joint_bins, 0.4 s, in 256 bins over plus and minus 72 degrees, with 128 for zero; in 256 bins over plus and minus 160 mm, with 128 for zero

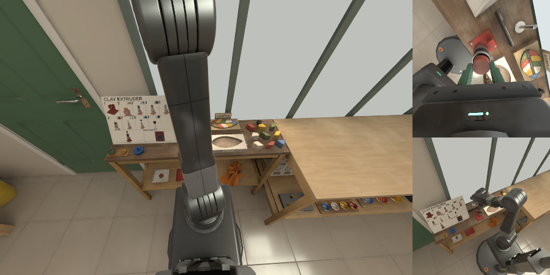R joints -17 21 101 0 58 134, 451 52 223, 0 0 -100, 89 -45 0, 39. Torso joints 478. Base. Camera -91 -3 717, 66 -3 -75, -4 -100 0

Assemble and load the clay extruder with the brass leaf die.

128 131 130 128 123 128 77 128 128 128 128
